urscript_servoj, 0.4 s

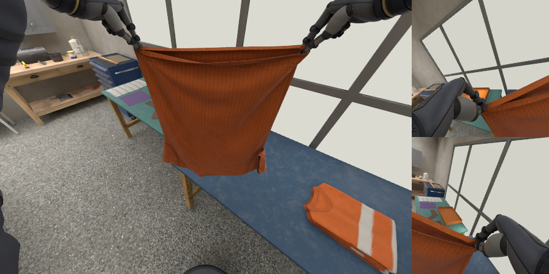R joints 146 54 -120 96 101 -48 46, 599 -231 1562, 32 35 -88, 94 1 34, 0, tips 14 41 125, 23 49 125, 7 51 126, -10 43 56, -22 42 51. L joints 96 51 -49 96 73 -81 45, 598 235 1563, 32 -34 -88, -94 0 -34, 0, tips 13 -42 124, 22 -44 123, 7 -54 125, -10 -43 56, -22 -42 51. Torso joints 936. Base. Head 4 43. Camera 133 6 1653, 73 5 -69, 7 -100 0
servoj([2.5533, 0.9373, -2.0948, 1.6698, 1.7598, -0.8389, 0.8063]) # right
rq_move(255) # right
set_thumb([0.014, 0.041, 0.125]) # right
set_index([0.023, 0.049, 0.125]) # right
set_middle([0.007, 0.051, 0.126]) # right
set_ring([-0.010, 0.043, 0.056]) # right
set_little([-0.022, 0.042, 0.051]) # right
servoj([1.6774, 0.8916, -0.8526, 1.6752, 1.2743, -1.4062, 0.7782]) # left
rq_move(255) # left
set_thumb([0.013, -0.042, 0.124]) # left
set_index([0.022, -0.044, 0.123]) # left
set_middle([0.007, -0.054, 0.125]) # left
set_ring([-0.010, -0.043, 0.056]) # left
set_little([-0.022, -0.042, 0.051]) # left
set_torso([0.936])
set_base([0.000, 0.000, 0.0000])
set_head([0.0732, 0.7557])

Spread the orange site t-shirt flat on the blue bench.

servoj([2.5550, 0.9370, -2.0930, 1.6708, 1.7608, -0.8406, 0.8070]) # right
set_thumb([0.019, 0.077, 0.106]) # right
set_index([0.019, 0.033, 0.117]) # right
set_middle([0.004, 0.034, 0.116]) # right
set_ring([-0.010, 0.044, 0.056]) # right
set_little([-0.021, 0.041, 0.051]) # right
servoj([1.6784, 0.8942, -0.8509, 1.6759, 1.2760, -1.4079, 0.7766]) # left
set_thumb([0.020, -0.075, 0.106]) # left
set_index([0.018, -0.032, 0.118]) # left
set_middle([0.005, -0.037, 0.117]) # left
set_ring([-0.011, -0.043, 0.056]) # left
set_little([-0.021, -0.042, 0.051]) # left
set_base([0.000, 0.000, 0.2308])
